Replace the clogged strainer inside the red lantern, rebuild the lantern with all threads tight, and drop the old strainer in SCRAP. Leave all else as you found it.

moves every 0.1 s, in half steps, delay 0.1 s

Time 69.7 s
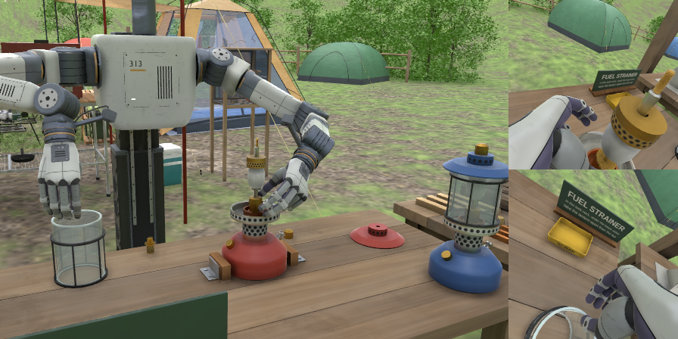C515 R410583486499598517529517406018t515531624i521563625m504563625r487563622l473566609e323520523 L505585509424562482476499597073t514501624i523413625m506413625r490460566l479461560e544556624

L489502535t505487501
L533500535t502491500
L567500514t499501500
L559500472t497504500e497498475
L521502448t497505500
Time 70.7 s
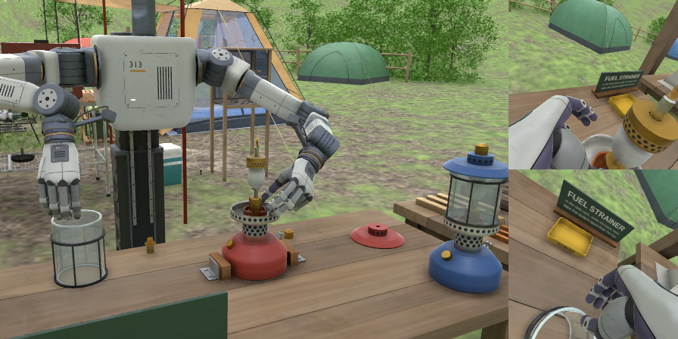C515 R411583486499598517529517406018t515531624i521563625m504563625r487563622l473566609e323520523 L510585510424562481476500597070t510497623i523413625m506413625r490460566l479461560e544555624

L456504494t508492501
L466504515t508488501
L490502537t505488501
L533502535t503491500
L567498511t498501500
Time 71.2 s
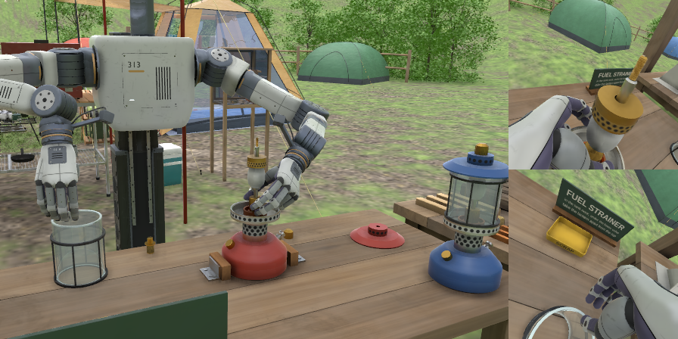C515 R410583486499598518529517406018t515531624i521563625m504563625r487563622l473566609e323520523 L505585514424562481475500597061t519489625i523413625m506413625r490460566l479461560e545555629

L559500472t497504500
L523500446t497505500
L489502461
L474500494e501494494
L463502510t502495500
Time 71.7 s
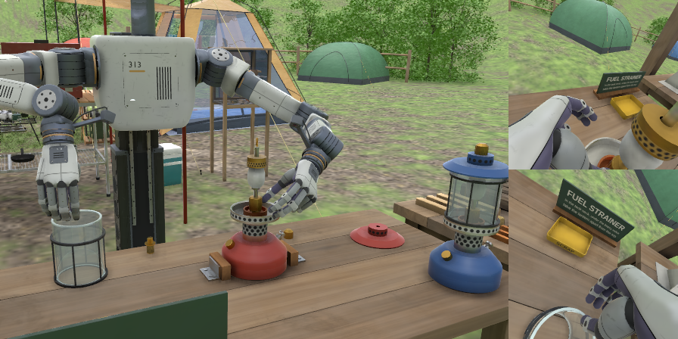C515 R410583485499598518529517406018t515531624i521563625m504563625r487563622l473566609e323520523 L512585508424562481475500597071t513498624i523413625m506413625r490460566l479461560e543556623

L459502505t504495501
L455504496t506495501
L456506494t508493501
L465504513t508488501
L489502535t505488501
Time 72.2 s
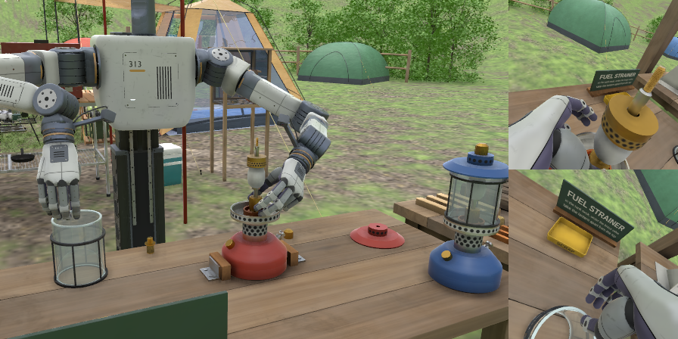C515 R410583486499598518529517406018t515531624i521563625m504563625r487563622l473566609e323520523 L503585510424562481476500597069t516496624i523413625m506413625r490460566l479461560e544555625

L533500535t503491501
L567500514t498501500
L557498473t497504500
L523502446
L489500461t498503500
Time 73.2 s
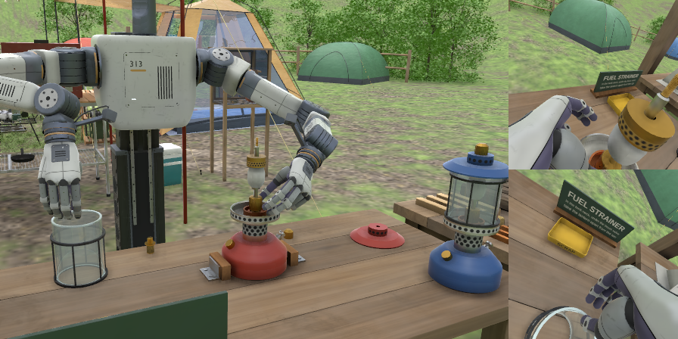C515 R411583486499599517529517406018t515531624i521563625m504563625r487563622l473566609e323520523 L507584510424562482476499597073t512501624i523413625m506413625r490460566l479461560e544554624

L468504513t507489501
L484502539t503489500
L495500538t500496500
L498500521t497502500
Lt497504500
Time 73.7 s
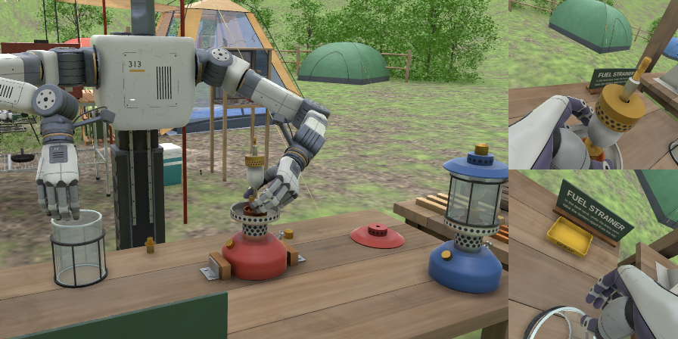C515 R410583486499598517529517406018t515531624i521563625m504563625r487563622l473566609e323520523 L503585515424562480475500597062t518490624i523413625m506413625r490460566l479461560e546554629

hold
Lt499502500
hold
hold
L540500498
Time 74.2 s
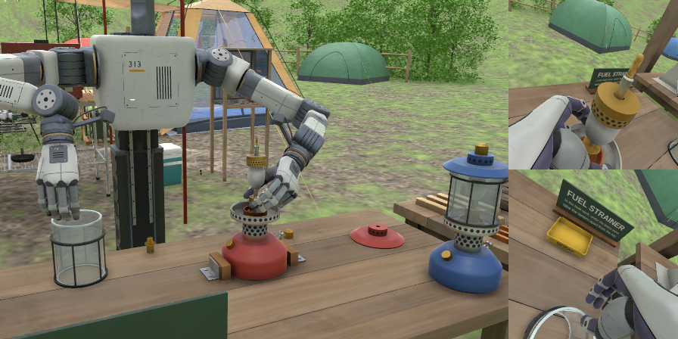C515 R410583486499598517529517406018t515531624i521563625m504563625r487563622l473566609e323520523 L503585515424562481475500597066t515494624i523413625m506413625r490460566l479461560e546554630

L572500490
L565500468
L524502448
L490500463
L474498494
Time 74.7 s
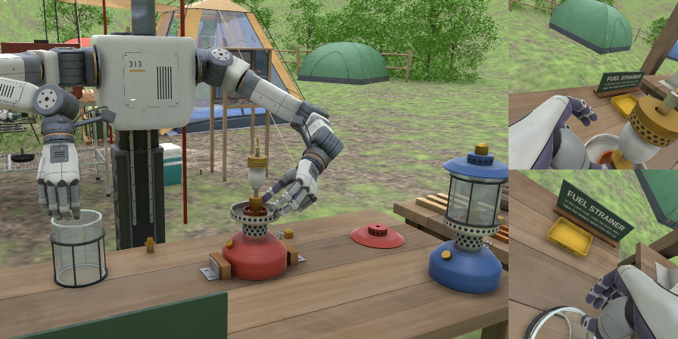C515 R410583486499598517529517406018t515531624i521563625m504563625r487563622l473566609e323520523 L513585508424562481475500597069t513497624i523413625m506413625r490460566l479461560e544555623

L464500509
L461502504t503495501e504494505
L459506498t505495501
L460506496500498497500t506492501
L479500522503498480500t504488501
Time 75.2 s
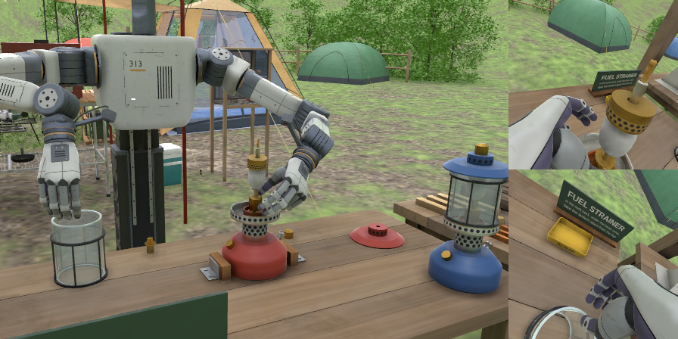C515 R410583486499598517529517406018t515531624i521563625m504563625r487563622l473566609e323520523 L505585509424563482476499597072t516500624i523413625m506413625r490460566l479461560e544554624

L499494550507498465500t502489501
L508494549506498471500t500497500
Lt498502500
Lt498504500
hold
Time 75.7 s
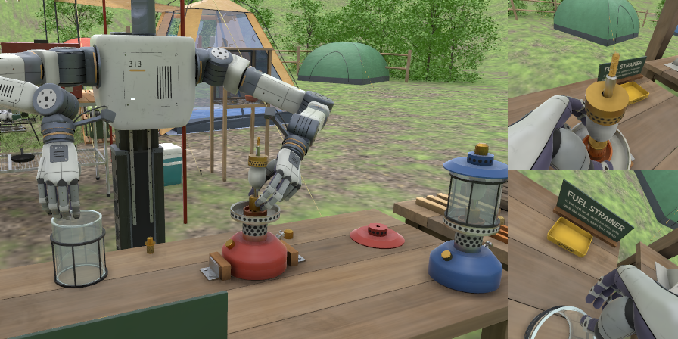C515 R410583486499598517529517406018t515531624i521563625m504563625r487563622l473566609e323520523 L505584517436575483475500597065t516492625i523413625m506413625r490460566l479461560e548548629

L499500498
hold
hold
L499500498t499497500i500505500m500505500
L498502497
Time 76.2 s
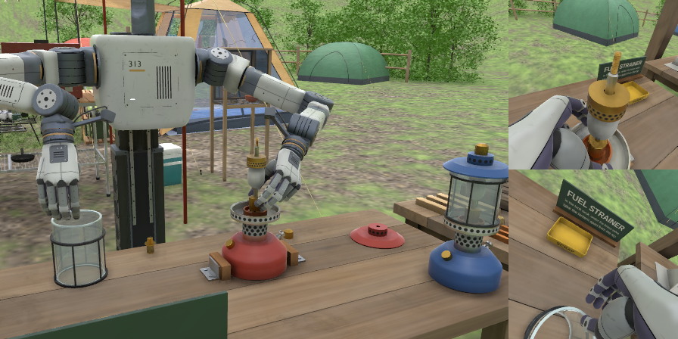C515 R410583486499598517529517406018t515531624i521563625m504563625r487563622l473566609e323520523 L505584516436575483475500597064t515493625i523414625m506414626r490460566l479461560e548548629

Li500505500m500505500
L497500500t500497500i501505500m500505500
Li501505500m500505500
Lt500498500i500505500m500505500
Lt500497500i500505500m500505500
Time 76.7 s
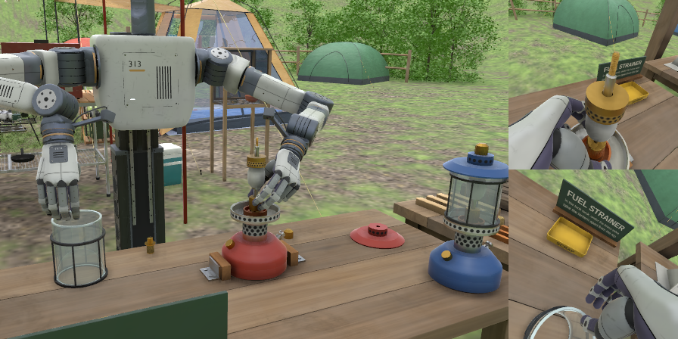C515 R410583486499598517529517406018t515531624i521563625m504563625r487563622l473566609e323520523 L505584516436575483475500597052t515489625i524422625m506422626r490460566l479461560e548548629

Lt500496500i500505500m500505500
Li500505500m500505500
Lt500496500i500505500m500506500
Lt500495500i500505500m500506500
Lt500494500i500505500m500506500
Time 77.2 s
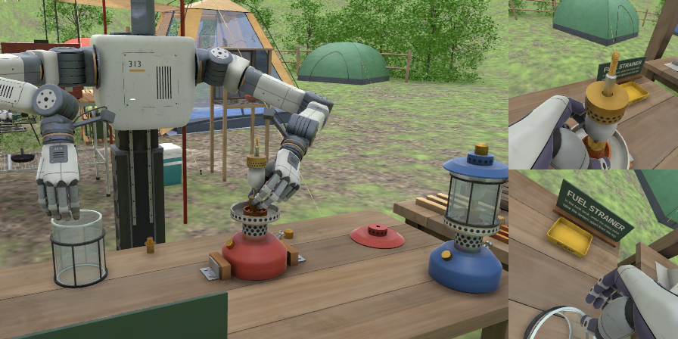C515 R410583486499598517529517406018t515531624i521563625m504563625r487563622l473566609e323520523 L505584516436575483475500597037t515483625i524431625m506431626r490460566l479461560e548548629

Lt500494500i500505500m500506500
Lt500494500i500505500m500506500
Lt500493500i500505500m500506500
Lt500498499i500505500m500500499
Li500505500
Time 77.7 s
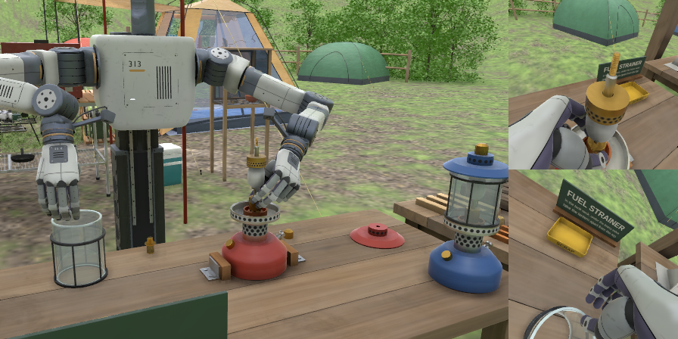C515 R410583486499598517529517406018t515531624i521563625m504563625r487563622l473566609e323520523 L505584516436575483475500597025t515477625i524438626m506436626r490460566l479461560e548548629

Lt500495499i500501500m500503499
Lt501485497i499505498m500509498r500500499l500499499
Lt502476494i498509496m500512496r500500497l501500497
Lm499512495l501500497
Lt502477494i498509497r500500497l501499497
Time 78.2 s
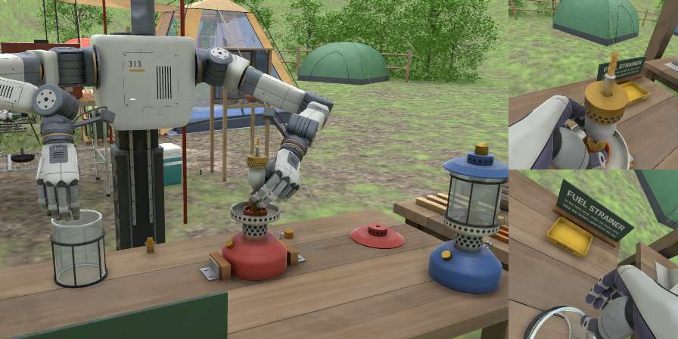C515 R410583486499598517529517406018t515531624i521563625m504563625r487563622l473566609e323520523 L505584516436575483475500597022t515475624i524440625m506437626r490460564l479461557e548548629

Lr500500497l501499497
Lr500500497
Lr500500497l500500498
hold
Lr500499497l500500498
L502500499
hold
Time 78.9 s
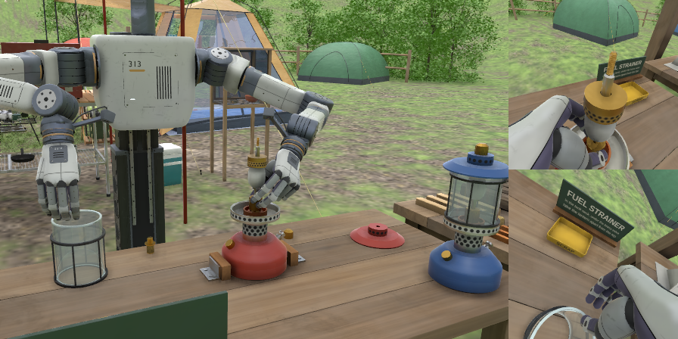C515 R410583486499598517529517406018t515531624i521563625m504563625r487563622l473566609e323520523 L505584516436575483475500597022t515475625i524439625m506437626r490460558l479460553e548548629

Lr499499499l500499499
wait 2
L500496500t501478494r500499499l500499499
L500494500
L500492500
L500492500r500499499
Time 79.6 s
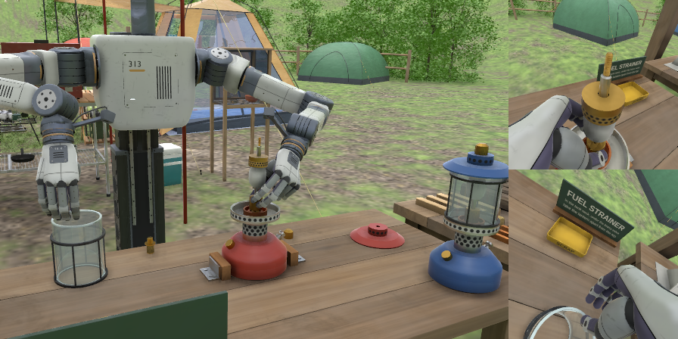C515 R410583486499598518529517406018t515531624i521563625m504563625r487563622l473566609e323520523 L505584516436575483475500597022t515475625i523440625m505437626r490458556l478458551e548548629

L500490500t502475492i498511496m500513494
L500490500t502478494i499509497m500512495
Lt502477493i499510497
L500496500
Lt502474492i498511496m500514494
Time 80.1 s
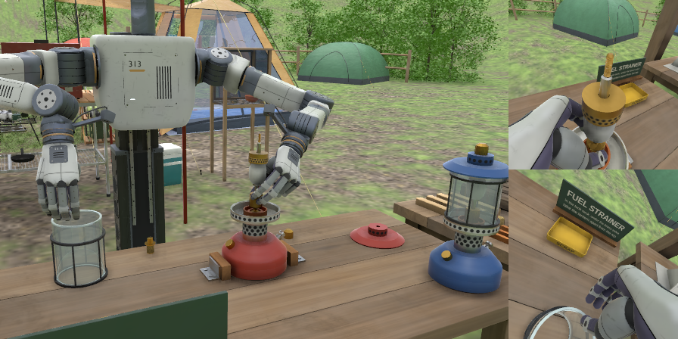C515 R410583486499598517529517406018t515531624i521563625m504563625r487563622l473566609e323520523 L505582516436575483475500597022t515475625i524440625m506437626r490457556l478458551e548547629

Lt503471490i497512495m500515493
Lt503470490i497513495m499516493
R512500503500498500500t500488500i500512500m500512500r500511500l500511500 L501494502
R533500511497494500500t500476500i500524500m500522500r500522500l499523500 L503488500
R561498520496490498500t500467500i500533500m500526501r500531500l498526498 L516482506
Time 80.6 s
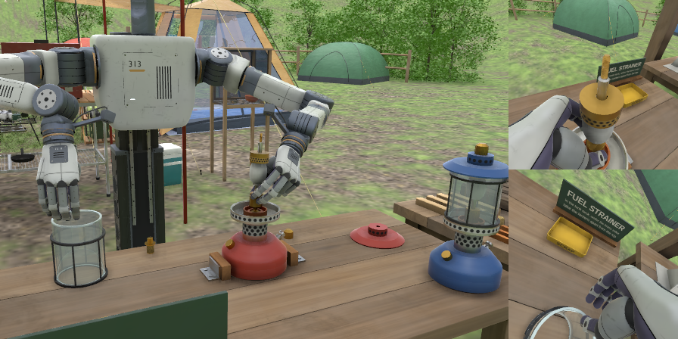C515 R411583486499598517530517406031t515524625i521570626m504570625r487570622l472573610e325520522 L505582516436575483475500597021t514475625i523440625m505437626r490457556l478458551e549547629

R585496530494486499500t500466497i500531497m500535498r501529499l499527491 L534482513
R605496536493484500500t500469492i500531490m500534492r500535490l499530482e582498460 L559488524
R615496540492482499500t500476489i500523489r500525490l501522485e595498461 L582502532502502499500
R622496543493482497500m500514492e600500465 L601524541
R622498543493482497500t498494496m500506496r500505497e602502471 L604544541
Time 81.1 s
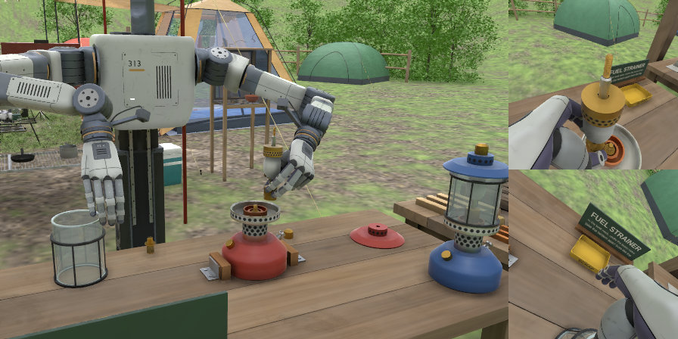C515 R432583493498599512541512409096t515479618i521616618m504615619r487617615l471615594e340520515 L515579520436576484475500597021t514475625i523440625m505437626r490457555l478458551e550544634

R621496541493482497500t500498498l500501499 L600564539499500498500
R621496541493482497500t501500500 L593578537500500497500
R621494541492480496500 L587588536e491522511
R621496541492480496500 L583592534
R621498541492480496500 L577592531
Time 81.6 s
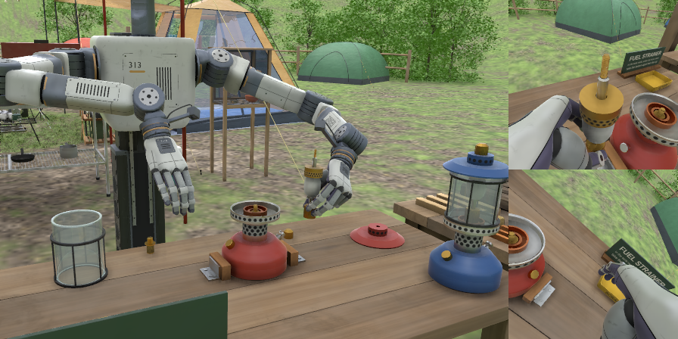C515 R463582503498600506555506417096t515473614i521621614m504621615r487622612l472618592e367521510 L540596530437576484475499597021t514475625i523440625m505437626r490457555l478458551e549549641

R618498541492482496500 L566586526500500497500
R615496540492482496500 L552576521
R611496538494484495500 L532560514
R596496534494486495500 L515542507
R574496528495488496500 L505530504
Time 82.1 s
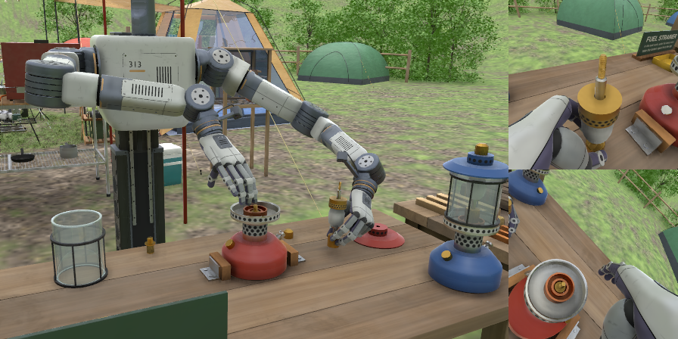C515 R495581514501600499569499427096t515473614i521621614m504621615r487622612l472618592e398522515 L555617536438577485475499597021t514475625i523440625m505437626r490457555l478458551e545558636

R547498518496492498500 L503516500
L500506500
R504500499
hold
hold
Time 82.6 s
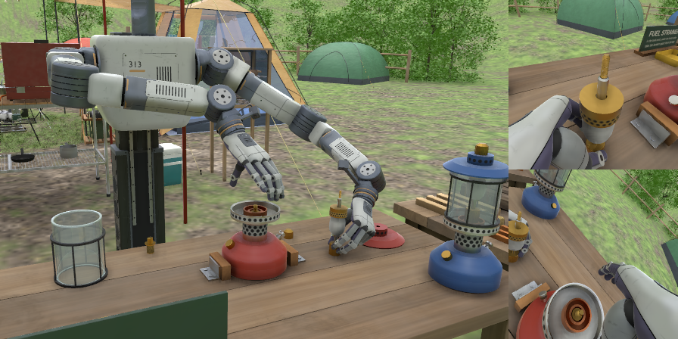C515 R504581517502600497572496431096t515473614i521621614m504621615r487622612l472618592e403522517 L556620537438577485475499597021t514475625i523440625m505437626r490457555l478458551e544560636

R501520502500500497500t500503502i500495504m500496504r500495503l500495505 L500500500t503477493i499510497m500512495
R501540502t500505504 Lt501492499i500503499m500504499
R500554500t500505503i500494504m500495504r500496503l500495504 Lt500501500i500499500m500499500
R500548500i500493504m500494503r500497503l500495504 L502498499t500503500i499497500m500497500
R500530500i500493503m500494503r500497503l500495503 L508490501t500504500i499495500m500495500
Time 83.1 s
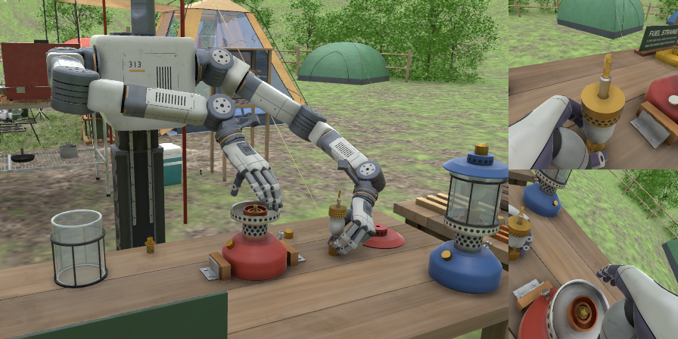C515 R504588517503600497572496431096t515478618i521615619m504616620r487617615l472612597e404527518 L556621536438577485475499597025t514477625i524439625m505436626r490457555l478458551e544560636

R500514500t500501501i500494503m500495503r500495503l500495503 L516478506t500511499i500484500m500485499r500501504l500502504
Rt500503502i500501500m500495503r500494503l500495503 L531460509t501509499i500486500m501488499l500501503
Rt500504502m500495503r500494503l500496503 L543446511t501503500m501493500r500502506l501502505
Rt500506503m500495502r500495503 L547444510t501498500i500498500m501499500r500501503l501500503
Rt500505503m500500499r500495502 L541450510t500497500m500501500l500500503e513470498
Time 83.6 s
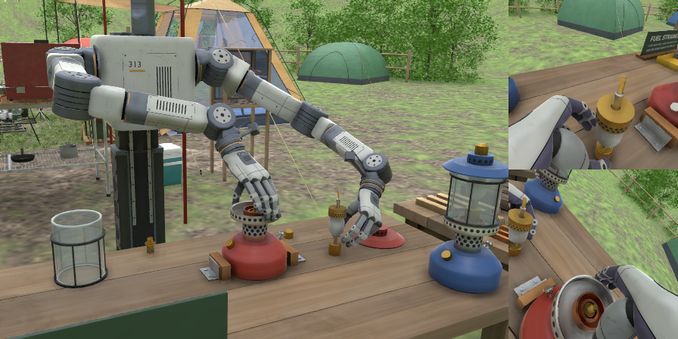C515 R504591517504600497572496431096t515482620i521612621m504609624r488609621l472604602e404528518 L563612538438577485475500597048t515486624i523423625m506422626r490459561l478460555e546555636

Rt500502500i500496501m500498500r500496501l500499501 L522470506r500500502l500500502
Rt500507501i500494502m500496501r500497500 L510488503
Rt500508501i500494502m500494501 Lr500500502l500500502
Rt499507502m500495501 Lr500500502
Rr500498500 Lr500500502l501500501
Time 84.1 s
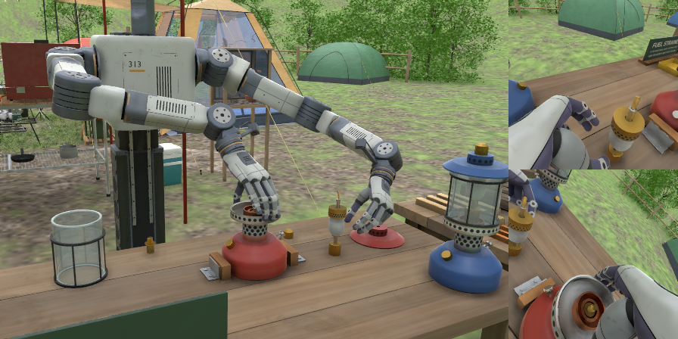C515 R504591517504600497572496431096t516484621i521611621m504609624r487605621l472603603e404528518 L567607539438577485475499597046t515484624i523423625m506423626r490460565l478460559e547552636

Lr500500502
Ll501501500
R500494500 Lt500512500i500488500m500488500
R500486500 Lt500519500i500480500m500480500
R500470500 L493488497500500497500
R499452498 L481466494501502494500
R479442495500504500500t498505501m501494501r501497501 L467438489501502492500
